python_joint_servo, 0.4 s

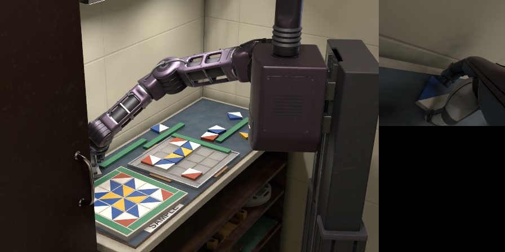R joints 72 30 -111 60 50 -70 119, 585 -282 23, 1 -1 -100, 40 -92 2, 46, tips 13 10 105, 20 69 105, 5 69 105, -8 34 55, -18 33 50. Torso joints 750. Base. Camera 210 1285 933, 4 -90 -43, -100 -5 1
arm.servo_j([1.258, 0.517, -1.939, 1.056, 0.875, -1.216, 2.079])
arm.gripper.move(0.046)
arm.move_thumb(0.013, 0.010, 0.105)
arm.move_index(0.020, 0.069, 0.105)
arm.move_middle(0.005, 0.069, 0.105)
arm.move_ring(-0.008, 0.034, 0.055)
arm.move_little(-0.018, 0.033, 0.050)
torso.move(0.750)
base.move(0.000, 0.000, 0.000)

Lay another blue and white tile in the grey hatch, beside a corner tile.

arm.servo_j([1.275, 0.533, -1.936, 1.091, 0.874, -1.237, 2.081])
arm.gripper.move(0.028)
arm.move_thumb(0.014, 0.033, 0.100)
arm.move_index(0.019, 0.056, 0.103)
arm.move_middle(0.005, 0.057, 0.102)
arm.move_ring(-0.008, 0.034, 0.052)
arm.move_little(-0.017, 0.033, 0.046)
